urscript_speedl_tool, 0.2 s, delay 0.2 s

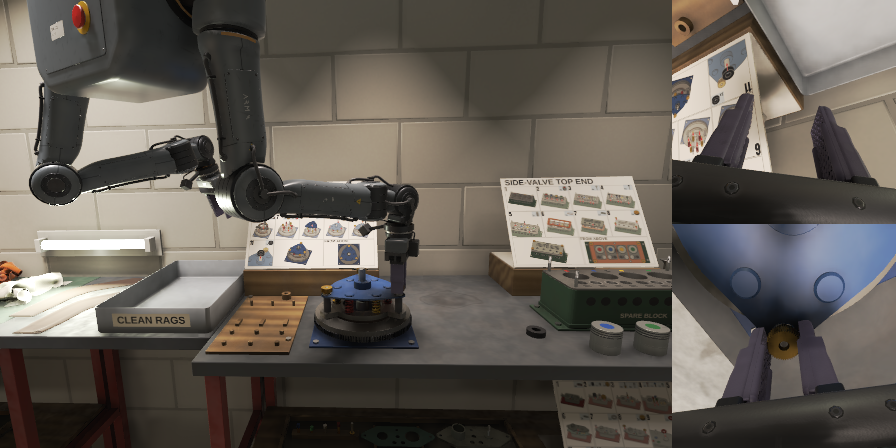R 144 304 839, 0 100 -1, 33 1 94, 27. L -356 160 1141, 22 95 24, -75 0 66, 52. Base. Camera 419, 0 18 98, 100 2 0

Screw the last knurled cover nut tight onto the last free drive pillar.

speedl(in_tool([0.002, 0.000, 0.000, -0.01, -0.02, 2.02]), a=5) # right
rq_move(255) # right
speedl(in_tool([0.000, 0.000, 0.000, 0.00, 0.00, 0.00]), a=5) # left
rq_move(113) # left
set_base([0.000, 0.000, 0.00])
